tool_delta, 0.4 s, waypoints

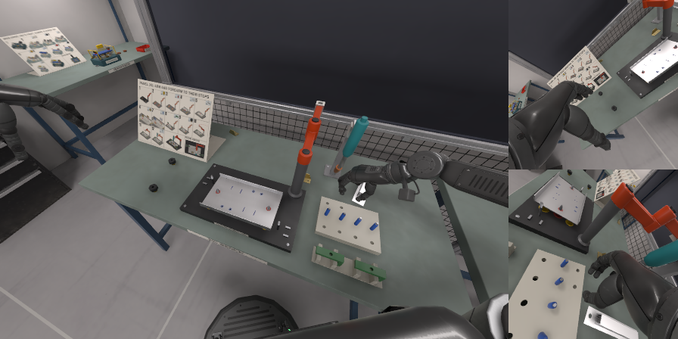R 327 512 363, -1 100 1, -79 -2 61, 35, tips 15 22 125, 24 72 126, 7 71 125, -10 40 66, -21 39 59. L -428 243 317, 0 100 0, -44 0 -90, 96, tips 15 12 123, 21 -106 124, 4 -106 125, -13 -107 122, -28 -104 102. Base. Head -9 47. Camera 614, 0 73 68, 100 0 0

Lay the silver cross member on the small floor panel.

R344462520501500499499t500500500i500500500m500500500r500500500l500501500 L500499500 B500500500
